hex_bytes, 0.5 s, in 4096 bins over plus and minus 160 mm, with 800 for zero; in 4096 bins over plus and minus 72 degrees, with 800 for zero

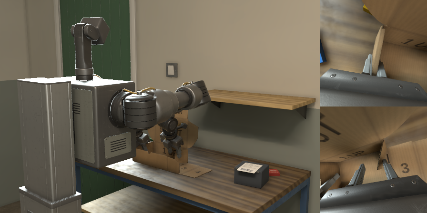R 69 540 1803, 18 86 48, 73 21 -65, 51. L -83 571 1922, 31 89 35, 74 1 -67, 9. Base. Camera 598, 0 17 99, 100 1 0

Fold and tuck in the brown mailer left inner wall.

94B6AF6FA89380D848B67800800800800800800EDC800800800
